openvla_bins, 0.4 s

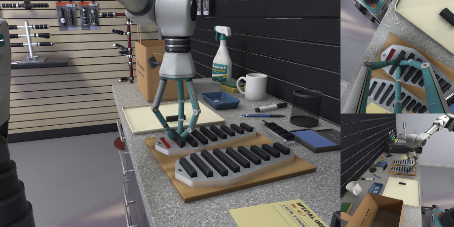R 18 52 703, 1 95 33, 94 -11 31, 11, tips 0 -12 200, 8 9 199, -9 9 199. Base. Camera 323, -1 -94 -33

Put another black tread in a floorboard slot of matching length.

128 130 129 128 128 128 0 128 128 128 128 128 128 128 128 128 128 128 128
